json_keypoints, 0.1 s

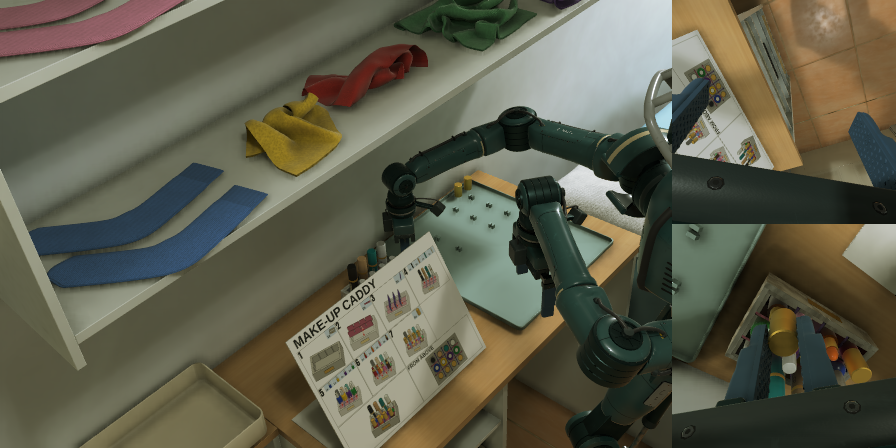R 497 -446 127, -1 0 -100, 18 98 0, 21. L 351 -33 330, 0 0 -100, 0 100 0, 110. Base. Camera 799 1001 1362, -8 -79 -61, -98 19 -12
{"right": {"points": [498.2, -446.9, 246.5, 493.8, -466.5, 126.5, 501.1, -426.3, 126.6]}, "left": {"points": [350.9, -32.6, 450.1, 351.0, 32.4, 330.2, 351.0, -97.6, 330.1]}, "base": [0.0, 0.0, 0.000]}

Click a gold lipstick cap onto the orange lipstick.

{"right": {"points": [543.7, -427.2, 248.5, 542.0, -437.0, 128.5, 545.6, -417.3, 128.6]}, "left": {"points": [351.2, -32.5, 450.4, 351.2, 32.5, 330.4, 351.2, -97.5, 330.4]}, "base": [0.0, 0.1, 0.000]}
